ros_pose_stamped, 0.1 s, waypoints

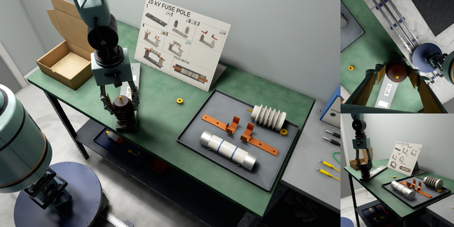R 355 -343 116, 0 0 -100, -71 70 0, 77. Base. Camera -73 -871 918, 49 35 -80, 55 -83 -3
pose: {position: {x: 0.3546, y: -0.3425, z: 0.1160}, orientation: {x: 0.384, y: -0.923, z: -0.001, w: 0.001}}
gripper: {position: 0.0770}
base: {forward: 0.0000, left: 0.0000, turn_left: 0.000}

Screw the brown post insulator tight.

pose: {position: {x: 0.3546, y: -0.3424, z: 0.1160}, orientation: {x: 0.356, y: -0.934, z: -0.001, w: 0.001}}
gripper: {position: 0.0729}
base: {forward: 0.0000, left: 0.0005, turn_left: 0.000}
